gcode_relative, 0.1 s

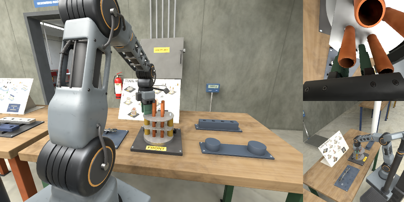R 454 81 158, 0 0 -100, -61 -79 0, 23. Base. Camera -77 -261 392, 83 49 -28, 50 -86 -1

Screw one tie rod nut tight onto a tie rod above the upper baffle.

G91 G1 X0.0 Y0.0 Z0.0 A0.0 B0.0 C0.0 S0.0
